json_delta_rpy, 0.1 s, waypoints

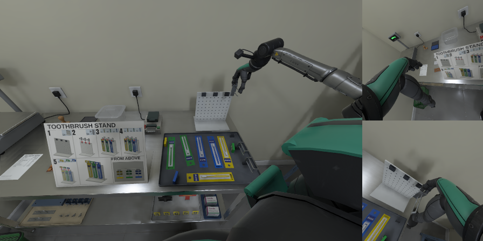R 443 -619 332, 1 4 -100, 87 -50 -1, 64, tips 15 3 125, 24 82 126, 7 83 125, -10 43 56, -22 42 51. L 458 292 486, 0 1 -100, -100 0 0, 96, tips 15 12 123, 21 -106 124, 4 -106 125, -13 -107 122, -28 -104 102. Base. Head -31 39. Camera 73 -45 604, 66 -41 -63, -52 -85 0

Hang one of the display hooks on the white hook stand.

{"right": {"position": {"x": 36.4, "y": -21.5, "z": 19.7}, "rotation": {"roll": -3.1, "pitch": -1.1, "yaw": 0.6}, "grip": 0.52, "thumb": {"thumb_x": 0.8, "thumb_y": 20.8, "thumb_z": -0.8}, "index": {"index_x": -1.7, "index_y": -11.1, "index_z": -0.9}, "middle": {"middle_x": -0.4, "middle_y": -10.2, "middle_z": -1.9}, "ring": {"ring_x": -0.2, "ring_y": 0.3, "ring_z": -0.1}, "little": {"little_x": 1.2, "little_y": -1.8, "little_z": 1.5}}, "left": {"position": {"x": 1.0, "y": -0.6, "z": -0.2}, "rotation": {"roll": -0.3, "pitch": 0.1, "yaw": 0.0}}, "base": {"forward": 0.5, "left": 0.7, "turn_left": 0.0}, "head": {"pan": 0.5, "tilt": -0.3}}
